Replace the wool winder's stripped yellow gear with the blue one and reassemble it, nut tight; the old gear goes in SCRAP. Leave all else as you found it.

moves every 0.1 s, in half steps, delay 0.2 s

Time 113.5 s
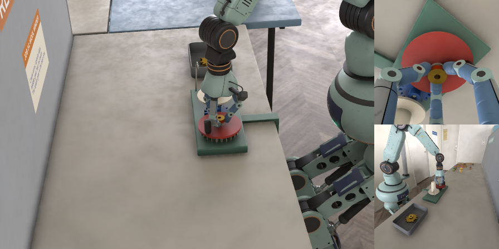C535 R511738587500600501400500497020t500483646i516509645m484508646e564614620

R498498499500612500500
R498498499500612500500
R498498499499612502500
R498498501499612502500
R498498501498612499500
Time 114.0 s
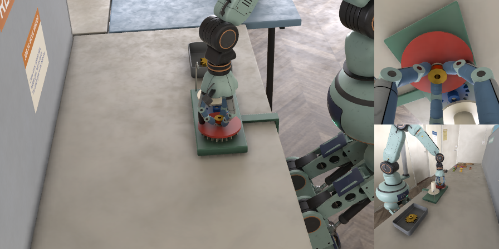C535 R511738587500600500447500585020t500483646i516509645m484509646e564614620

R498498501498612499500
R498498501500612500500
R499498502500606500500t500515493i483490490m518491490
R499498502500566500500t500505498i494496497m507497497
R499498502500516500500t500499500i501500500m499500500
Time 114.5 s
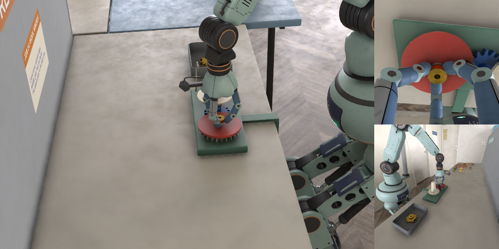C535 R511738587500600500546500589020t500483646i516509645m484509646e564614620

R499498502500460500500t500497500i503502500m497501500
R499498502500418500500t500495500i504502500m496502500
R499500502502400501500t500493500i506503501m496504500
R500500500502394501500i504502501m496504500
R501500498500396500500t500497500m497503500
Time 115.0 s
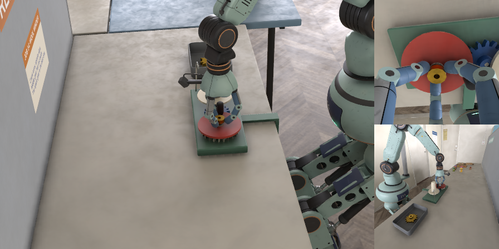C535 R510738587500600500545500589027t500479646i519511646m480510646e564614621

R500500500500396500500m499501500
R499500502500398500500
R500500500500394500500
R500500500500396500500
R500500500502396501500
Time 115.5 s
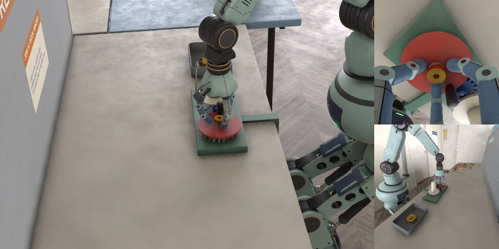C535 R510738587500600500451500587036t500474646i523513646m477513646e564614621

R500500500502396501500
R500500500500396500500
R500500500500396500500
R500500500502394501500
R500500500502394501500
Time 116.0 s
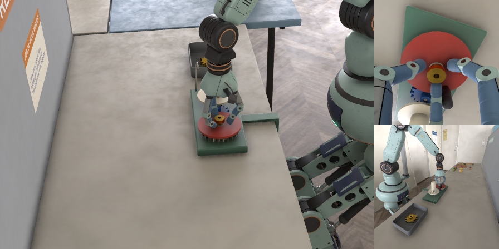C535 R511738587500600500402500519036t500474646i523513646m477513646e564614621

R500500500500396500500
R500500500500396500500
R500500500502396501500t500505500i496498500m504499500
R500500500502396501500
R500502500502404501500t500505500i496498500m504498500
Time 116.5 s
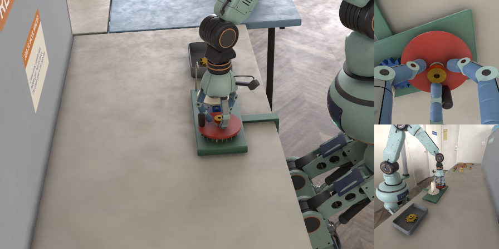C535 R511738587500600500437499422036t500474646i523513646m477513646e564614621

R500502500502440501500t500505500i496498500m504498500
R501500498501478498500i496498500m504498500
Rt500501500m504498500
R500500500500500500500t500508496i491495495m509495496
R500500500t500516491i481489488m518490489
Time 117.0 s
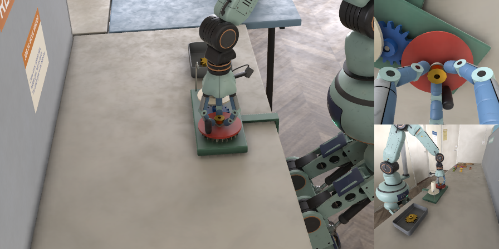C535 R511738587500600500498500400025t500480647i518510647m482510646e564614620

Rt500520489i477486484m522487485
Rt500520489i476486484m523487484
Rt500520489i475486483m523487484
hold
Ri475485483
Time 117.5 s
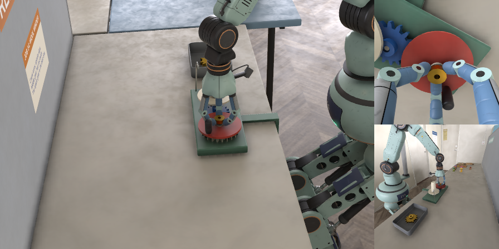C535 R510738587500600500498500400020t500482646i516509646m484508645e564614620

R500496500
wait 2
R500496500500544500500i476485483m524488484
R500496500500586500500
R501496498500604500500
R501496498498606501500
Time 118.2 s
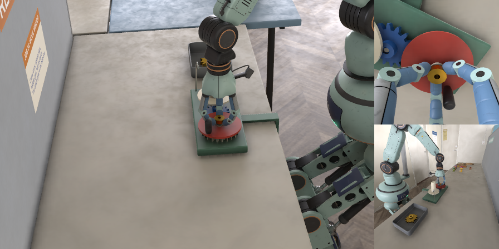C535 R510738587500600500494500400020t500482645i516509646m484508645e564614620

R500496500498604501500
R500496500498606499500
R501496498500604500500
R501496498500604500500
R500496500498602499500
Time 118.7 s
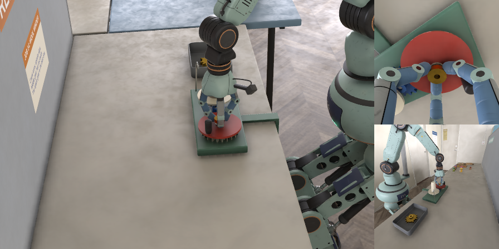C535 R511738587500600500410500456020t500482645i516509646m484508645e564614621

R500496500498602499500
R500496500500604500500
R498496499500604500500
R498496499499606502500
R500496500499600502500
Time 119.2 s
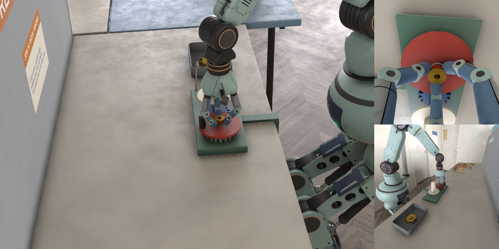C535 R511738587500600500412500548020t500482645i516509646m484508645e564614620

R500496500500580500500
R498496499498558499500
R498496501500548500500
R499496502500548500500
R500496500500548500500i474491484m521483485
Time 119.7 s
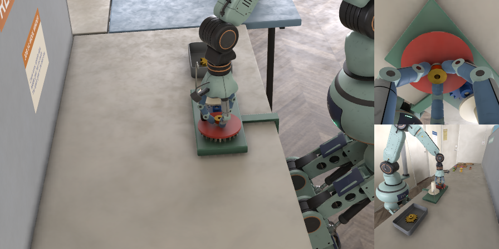C535 R511738587500600500470500595020t500482645i517507646m485510645e564614620

R499496502500546500500i473493484m520481485
R499496502500546500500i472494484m518479485
R499496502499548502500
R502496501499546502500i471496484m518477484
R502496501500546500500i471498484m517476484
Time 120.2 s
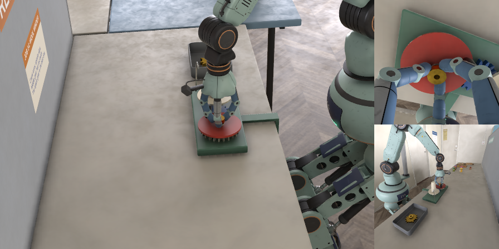C535 R510738587500600500518500598020t500483645i518503645m487513645e564614620

R502496501500548500500i470499484m516474484
R502496501500546500500
R502496501500528500500t501519490i470501484m515472484
Rt501519490i469502484m515471483
Rt501519490i469504484m514470483
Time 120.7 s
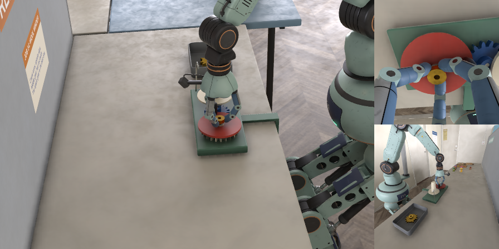C535 R510738587500600500557500582020t500483645i518501645m488514645e564614620

Rt501519490i469505484m513469483
Rt501515493i475502489m512476488
Rt500505498i492499497m505493497
R502492501t500499500i501500500m499501500
R502474501t500497500i502502500m497501500
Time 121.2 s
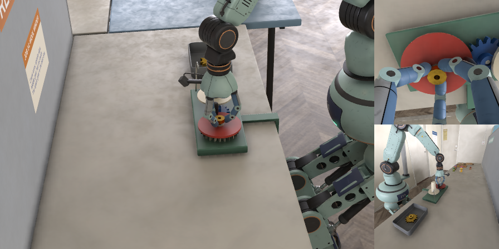C535 R510738587500600500560500580020t500483645i518501645m488515645e564614620

R502452501500502500500t500496500i503504500m495502500
R502438501t500486500i511511500m486504500
R501432502499500502500t500493500i505510501m491499501
R505432504496494507500t500485500i512514501m483503501
R509436505494488513500t500478501i519516501m478508501
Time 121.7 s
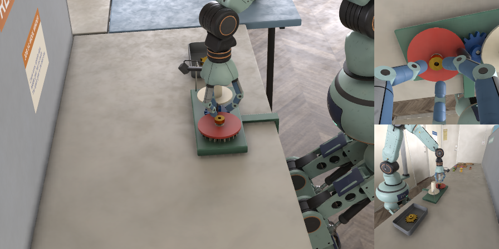C535 R511729587500600500561500579032t500476646i523505645m483517645e568611623

R515450507492484520500t500471501i525517501m473513501
R516462509490480526500
R518468510489478530500
R518472510489478530500
R517474507492480527500
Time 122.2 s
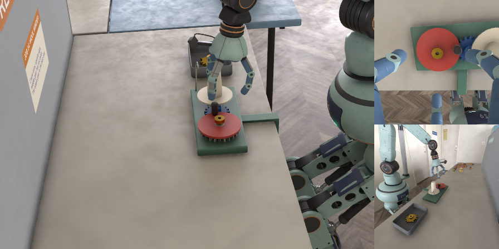C535 R513714588485599493550514586095t500444647i548527647m452528647e583602631

R515476507494482525500
R511480505496486522500
R511484505497490518500
R507488504498492512500
R504492501498494508500
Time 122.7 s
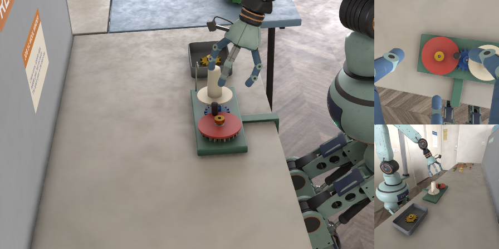C535 R517707590462591481527531591103t500440647i552529647m448530647e598598640

hold
R500500500
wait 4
R499502502
hold
hold
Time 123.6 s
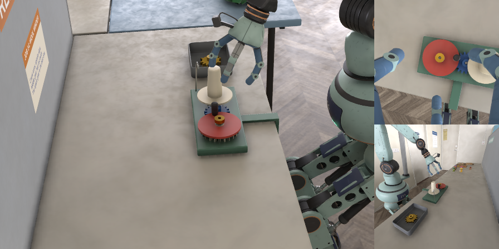C535 R517705591458588478523533592103t500440647i552529647m448530647e602598642

hold
hold
hold
hold
hold
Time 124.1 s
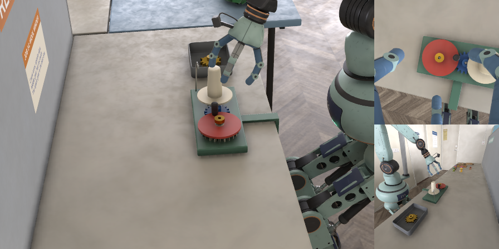C535 R517705591458588478523533592103t500440647i552529647m448530647e602598642

hold
hold
hold
hold
hold
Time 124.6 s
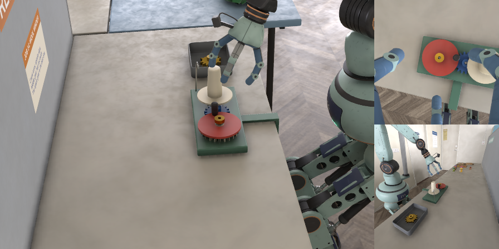C535 R517705591458588478523533592103t500440647i552529647m448530647e602598642

done
